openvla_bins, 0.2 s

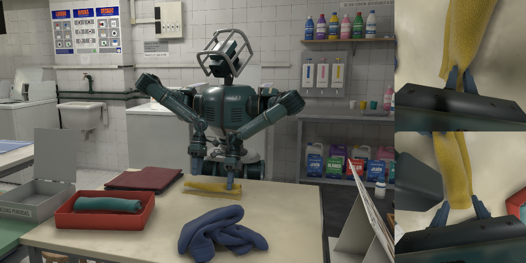R -2 179 1506, -8 99 -7, -31 -10 -95, 53. L 139 238 1470, -11 97 -20, 27 23 93, 14. Base. Camera 1397, -2 -98 -22

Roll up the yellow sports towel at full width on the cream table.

128 128 129 123 128 130 122 128 128 128 128 128 128 19 128 128 128
